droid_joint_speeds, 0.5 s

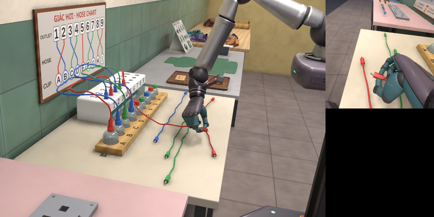R joints -6 70 5 89 -114 -45 69, 457 217 45, -40 17 -90, 37 93 0, 2, tips 18 34 106, 19 57 107, 6 45 62, -10 43 55, -22 42 50. Torso joints 795. Base. Camera 368 1385 566, 19 -92 -35, -97 -23 6

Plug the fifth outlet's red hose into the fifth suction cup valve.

[-0.08, -0.52, 0.24, 0.28, 0.28, 0.44, -0.30, 1.00, 0.001, 0.004, -0.003, 0.001, -0.003, -0.002, 0.000, 0.000, 0.000, 0.000, 0.000, 0.000, 0.000, 0.000, 0.000, 0.001, 0.000, 0.000, 0.000]
